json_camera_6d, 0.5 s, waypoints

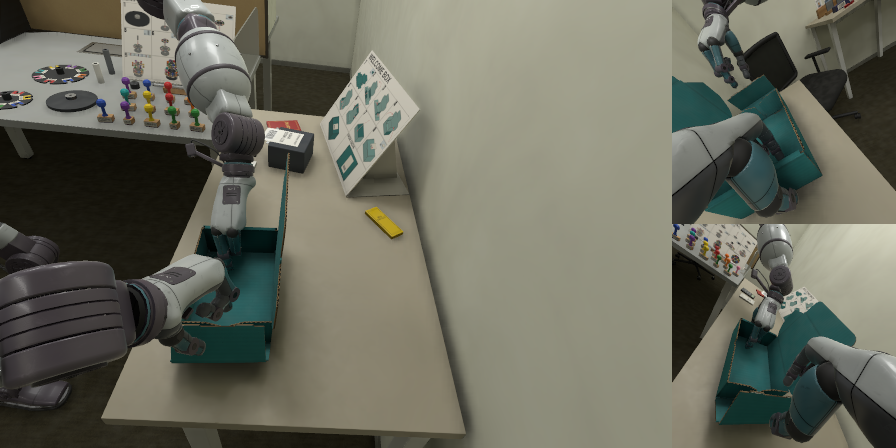R -183 145 538, 6 68 73, 38 -69 61, 30, tips 21 23 153, 22 93 154, 9 54 92. L -232 60 810, -10 76 64, -11 -65 75, 30, tips 21 -24 153, 22 -94 154, 9 -55 82. Base. Camera 1384, 11 -73 -67
{"right": {"position": [-0.183, 0.145, 0.538], "rotation": [-0.922, -0.242, 0.301, 0.381, -0.693, 0.612], "gripper": 0.030, "thumb": [0.021, 0.023, 0.153], "index": [0.022, 0.093, 0.154], "middle": [0.009, 0.054, 0.092]}, "left": {"position": [-0.232, 0.060, 0.810], "rotation": [-0.989, -0.003, -0.151, -0.112, -0.653, 0.749], "gripper": 0.030, "thumb": [0.021, -0.024, 0.153], "index": [0.022, -0.094, 0.154], "middle": [0.009, -0.055, 0.082]}, "base": [0.000, 0.000, 0.000]}

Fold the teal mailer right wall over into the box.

{"right": {"position": [-0.179, 0.174, 0.523], "rotation": [-0.722, -0.453, 0.523, 0.682, -0.590, 0.432], "gripper": 0.032, "thumb": [0.021, 0.021, 0.153], "index": [0.022, 0.094, 0.154], "middle": [0.009, 0.054, 0.092]}, "left": {"position": [-0.235, 0.072, 0.825], "rotation": [-0.988, -0.007, -0.153, -0.108, -0.676, 0.729], "gripper": 0.015, "thumb": [0.022, -0.030, 0.153], "index": [0.023, -0.089, 0.154], "middle": [0.009, -0.055, 0.082]}, "base": [0.000, 0.000, 0.000]}
